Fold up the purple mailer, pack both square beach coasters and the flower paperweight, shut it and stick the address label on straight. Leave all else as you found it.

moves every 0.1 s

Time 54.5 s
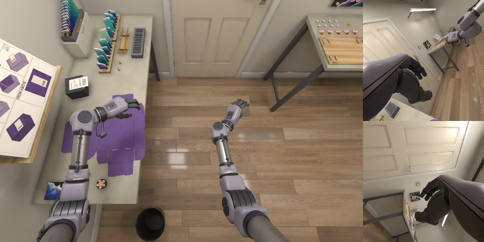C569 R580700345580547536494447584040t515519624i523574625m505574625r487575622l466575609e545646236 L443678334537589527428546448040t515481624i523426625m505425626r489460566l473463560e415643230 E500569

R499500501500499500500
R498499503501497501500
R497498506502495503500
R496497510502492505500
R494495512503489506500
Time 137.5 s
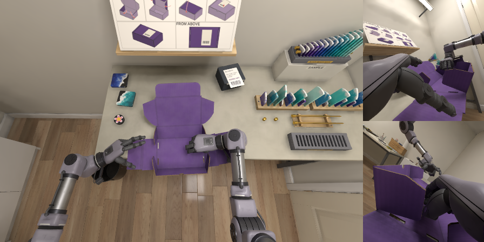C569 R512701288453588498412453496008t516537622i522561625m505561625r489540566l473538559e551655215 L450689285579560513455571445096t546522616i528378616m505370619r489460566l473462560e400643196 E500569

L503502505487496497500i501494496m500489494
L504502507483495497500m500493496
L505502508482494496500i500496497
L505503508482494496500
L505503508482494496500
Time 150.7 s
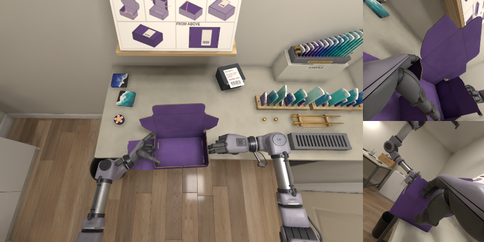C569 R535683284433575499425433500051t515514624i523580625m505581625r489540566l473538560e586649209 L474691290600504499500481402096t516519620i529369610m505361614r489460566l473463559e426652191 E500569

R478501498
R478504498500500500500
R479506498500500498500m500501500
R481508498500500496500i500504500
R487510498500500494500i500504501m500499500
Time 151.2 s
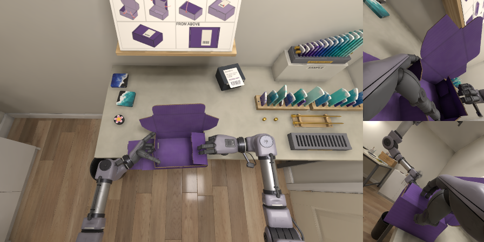C569 R525685284435576499424435499052t515514624i523580625m505582625r489540566l473538560e576653208 L474691290600504499500481402096t516519620i529369610m505361614r489460566l473463559e426652191 E500569

R491511499500500492500i500504501
R494511499500500488500i500501500
R496511499500500484500i500499500m500499501
R497510499500499482500 Lt495501499
R496510499500498480500i500499500 Lt495502499i500503502
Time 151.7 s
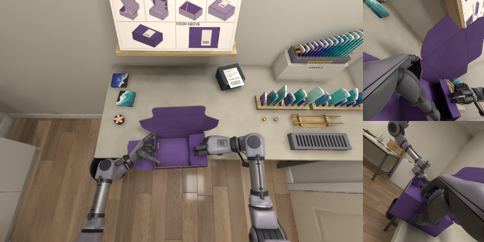C569 R523691284455589499411455498053t515513624i524581626m505582625r489540566l473538560e565655208 L474691290600504499500481402096t516520620i529370611m505361614r489460566l473463559e426652191 E500569

R495510500501496479500 Lt495503498i500503503
R495508500501496480500m500498500 Li500504503
R497506499501495482500i500499500m500498500
R498504499500495484500 Lt495501499
R499502499500497490500
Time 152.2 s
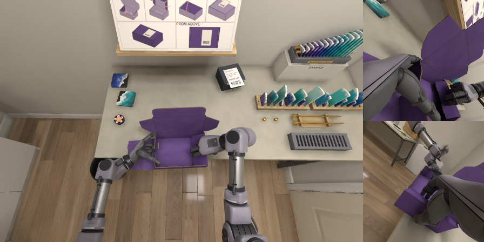C569 R523694284484599498402484491052t515513624i524581626m505580626r489540566l473538560e544654211 L474691290600504499500480402096t516522619i528372612m505361614r489460566l473463559e426652191 E500569

hold
Ri500499500
hold
hold
Lt513500501i501493494m500492494
Lt517498500i501495495m500491492
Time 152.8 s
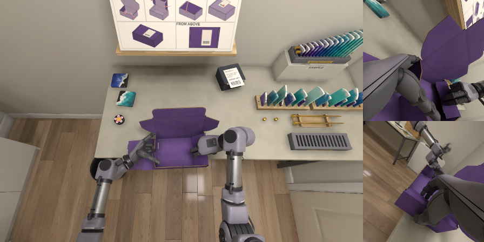C569 R523694284486599499401486491051t515513624i524580626m505580626r489540566l473538560e542654212 L474691290600504499500481402096t518522619i529371611m505359613r489460566l473463559e426652191 E500569

Lt517498500i501495495m500491492
Lt516500498i501494494m500495495
Lt516502497i501492493
Ri500499499m500500499
Lt506501498
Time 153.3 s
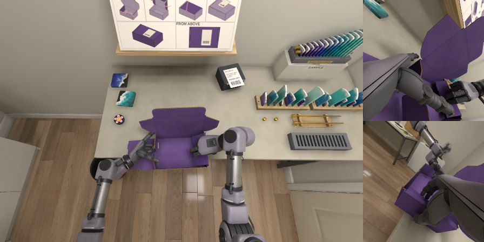C569 R523694284486599499401486491051t515513624i523580625m505580625r489540566l473538560e542654212 L474691290600504499499482402096t545521617i530360601m505350605r489460566l473463559e426652191 E500569

hold
Li500500499
hold
Ri500499501m500500501
hold
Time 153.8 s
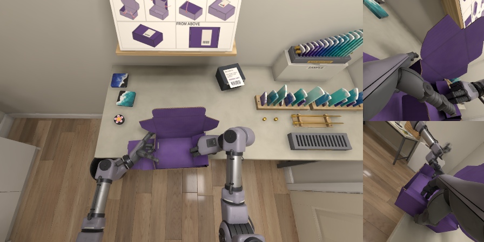C569 R523694284486599499401486491052t515513624i524580625m505581625r489540566l473538560e541654212 L474691290600504499499482402096t546522616i530359600m505350605r489460566l473463559e426652191 E500569

Rt500502500i500500501m500501501
Rt500505500 Li500500501
hold
Rt500505500
Rt500504500
Rt500504500 Li500500499
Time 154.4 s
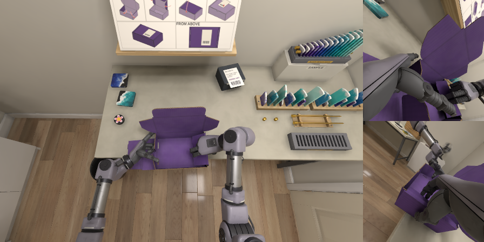C569 R523694284486599498401486491047t515519624i524581626m505581626r489540566l473538560e542654212 L474691290600504499499482402096t546522616i530359600m505350605r489460566l473463559e426652191 E500569

Rt500505499i500496499m500496499l500500499
Rt500506499m500495499r500500498l500500498 Li500501500
Ri500495500m500495499
Rt501507499i500496500r500500498l500500498
Rt501508499i500496500m500496500r500500498
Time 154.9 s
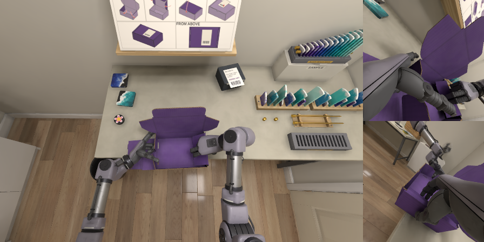C569 R523694284486599498401486491043t515520624i523578625m505578625r489540564l473538558e542654212 L474691290600504499499482402096t546522616i530360600m505350605r489460566l473463559e426652191 E500569

Rt501510498i500495499m500496499l500500498 Li500499500
R501501499t501511498m500496499r500501498
R502501499500500499500t501513498i500495500m500495499
Rt501513498i500495500l500501499
R501500500t501513497i500494499m500495499r500500499
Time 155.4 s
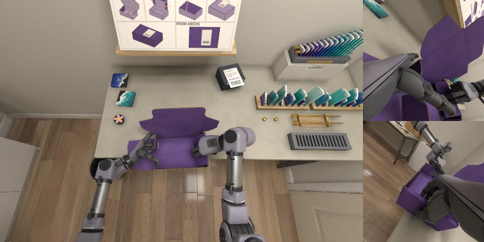C569 R524694284487599499401487491035t515524624i523575625m505574624r489541562l473538556e542654212 L474691290600505499499482402096t546522616i530359600m505350605r489460566l473463559e426652191 E500569

R501500500t502514497i500492499m500494499l500501499
R501500500500500499500t502515496m500494499r500500499
R501500499t502516496i500493499m500494499r500500499l500500499
R501500499t502516496i500492499m500494499
R501501499t502517496i500492499m500494499r500500499l500500499
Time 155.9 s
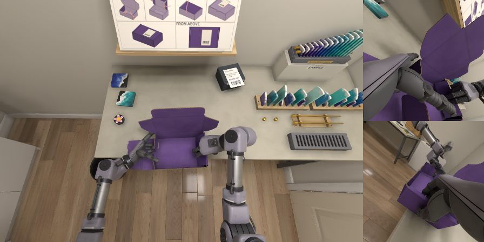C569 R525694284488599499401488491024t515530623i523570625m505569624r488541560l473539554e542654212 L474691290600505499499482402096t546522616i530359600m505350605r489460566l473463559e426652191 E500569

R501501500t502517495i499492498m500494498
Rt502518494i499491498m500493498r500501499
R501500500500500499500t502519494i499490498m500493498r500501499l500500499
R501500499t502520494m500493499
R501500499t502520493i499490497m500493498r500500499
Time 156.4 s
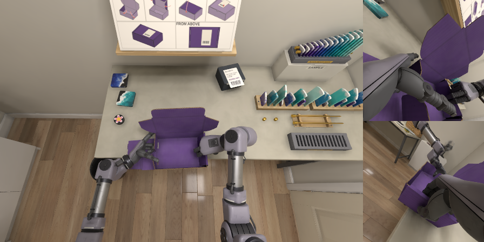C569 R526694284489599499401489490016t515534623i522566625m505565624r488542559l473539553e543654212 L474691290600505499499482402096t546522616i530359600m505350605r489460566l473463559e426652191 E500569

R501501499t502522492i499489497m500491498l500501499
R501501500500500500500t503523491i499488496m500490497r500500499
R502500500i499487496r500500499
R501500500t503525490i499487496m500489496
Rt503525489i499486496m500488495r500500499l500500499
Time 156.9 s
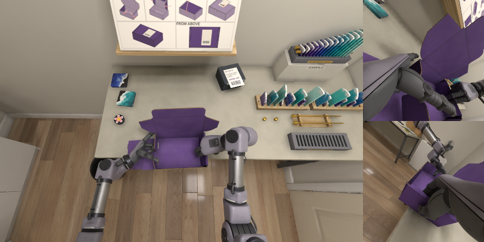C569 R526695284489599499401489490012t515537623i522565624m505564624r488543558l472540552e544654212 L474691290600504498499482402096t546522616i530359600m505350605r489460566l473463559e426652192 E500569

R501500500500500501500t503526489i499485496m500487495
R502499500500500502500t504527488i499485495r500500499
R502499500499500504500t504529486i499484494m500486494r500500499
R503499500499500505500
R504499500499500506500
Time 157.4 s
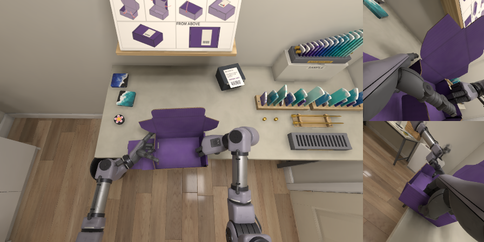C569 R527694284484599498402484490011t514538623i522564625m505563625r488543557l472540552e547655212 L474691290600504498499482402096t546522616i530359600m505350605r489460566l473463559e426652192 E500569

R505499500499500507500
R506499500499501507500
R506499499499501507500
Rt504527487i499483494m500485493r500500499l500501499
hold
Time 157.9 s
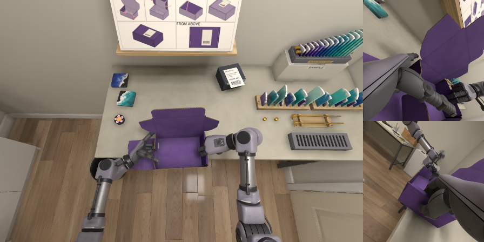C569 R531693283475597498404475490010t514539623i522564625m505563625r488544557l472540551e559654211 L478690289600504499499482402096t546522616i530359600m505350605r489460566l473463559e430652190 E500569

R504499499
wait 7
R502503498t503521491i499487496m500487494
R501506498t503517493i499489496m500489495
R501508497t502514495m500491496
R501510497t502513495i500490497m500492496
